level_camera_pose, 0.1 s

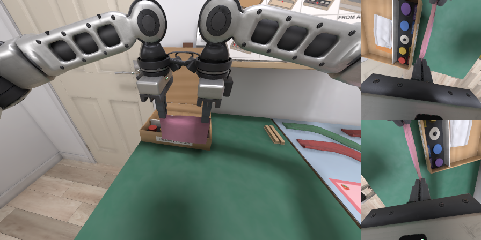R 69 177 284, 3 99 15, 20 -15 97, 2. L -51 176 308, 3 99 16, -20 16 -97, 2. Base. Head 3 33. Camera 366, 0 55 84, 100 0 0
R517544321503599515520485597002 L487544327503599516480516403002 B500500500 E500500

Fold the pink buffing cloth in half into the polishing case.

R517544322503599516520484597004 L487544328504599517480517403002
